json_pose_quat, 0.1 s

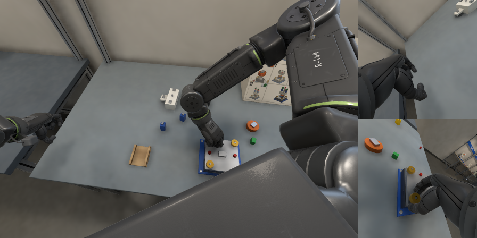R 292 -232 63, 0 0 -100, -90 -44 0, 33, tips 13 17 104, 20 62 105, 5 62 105, -8 34 55, -18 33 50. L 491 257 132, 0 0 -100, -92 40 0, 20, tips 14 -17 90, 14 -62 92, 5 -36 62, -8 -34 55, -18 -32 50. Base. Head -23 57. Camera 118 -27 580, 50 -21 -84, -39 -92 0
{"right": {"position": [0.292, -0.232, 0.063], "rotation": [0.002, 0.848, -0.529, 0.001], "gripper": 0.033, "thumb": [0.013, 0.017, 0.104], "index": [0.020, 0.062, 0.105], "middle": [0.005, 0.062, 0.105], "ring": [-0.008, 0.034, 0.055], "little": [-0.018, 0.033, 0.050]}, "left": {"position": [0.491, 0.257, 0.132], "rotation": [0.000, -0.547, 0.837, -0.001], "gripper": 0.020, "thumb": [0.014, -0.017, 0.090], "index": [0.014, -0.062, 0.092], "middle": [0.005, -0.036, 0.062], "ring": [-0.008, -0.034, 0.055], "little": [-0.018, -0.032, 0.050]}, "base": [0.000, 0.000, 0.000], "head": [-0.399, 0.998]}

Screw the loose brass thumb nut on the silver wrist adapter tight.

{"right": {"rotation": [0.002, 0.846, -0.533, 0.000], "gripper": 0.030, "thumb": [0.013, 0.019, 0.104], "index": [0.020, 0.059, 0.105], "middle": [0.005, 0.059, 0.105]}, "left": {"thumb": [0.014, -0.016, 0.091], "index": [0.015, -0.062, 0.091], "ring": [-0.009, -0.034, 0.055], "little": [-0.017, -0.032, 0.049]}}
